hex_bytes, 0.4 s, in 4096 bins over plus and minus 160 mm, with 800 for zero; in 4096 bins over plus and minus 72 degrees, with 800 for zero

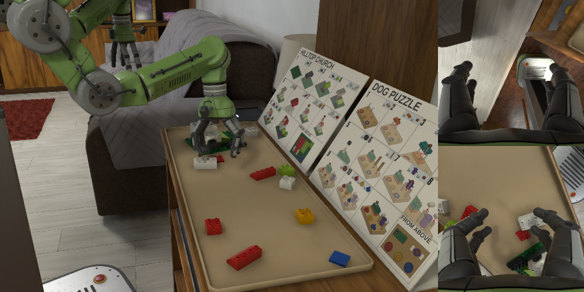R 0 455 993, 7 99 -14, -94 11 32, 76, tips 19 -46 146, 18 46 146, -18 45 147, -18 -46 147. L -332 334 1443, 0 100 0, 56 0 -83, 126, tips 18 74 147, 18 -74 147, -18 -74 147, -18 74 147. Base. Camera 523, 0 41 91, 100 0 0

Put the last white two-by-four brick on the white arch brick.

80690082A7BC7966DA66B800800800800800800800800800800800800800800800800800800000800800800800800800800800800800800800800800800
